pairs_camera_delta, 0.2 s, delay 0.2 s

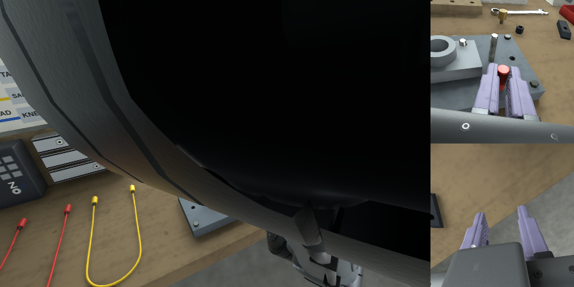R 532 -46 650, 7 89 46, 100 -3 -9, 40. L 123 124 529, -2 -13 99, 100 -9 0, 14. Base. Camera 414, -7 -89 -46

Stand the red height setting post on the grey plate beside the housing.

R: position x=+0 y=+0 z=+0 rotation rx=-0.1 ry=+0.1 rz=+0.1 | L: position x=-1 y=+0 z=+0 rotation rx=-0.4 ry=-0.1 rz=+0.2 grip=+11 | base forward=+0 left=+0 turn_left=+0.0
